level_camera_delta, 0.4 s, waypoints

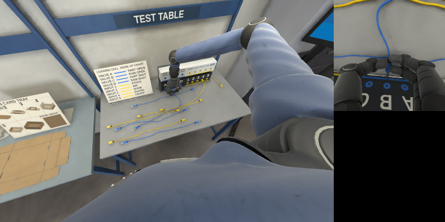R 58 797 708, 2 100 2, -95 2 -32, 3, tips 0 -15 159, 15 9 160, -15 12 161. Base. Head -17 57. Camera 842, 0 85 53, 100 0 0

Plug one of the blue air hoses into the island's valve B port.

R497500509502501501497t500522485i500482488m500480487 B500500500 E501500
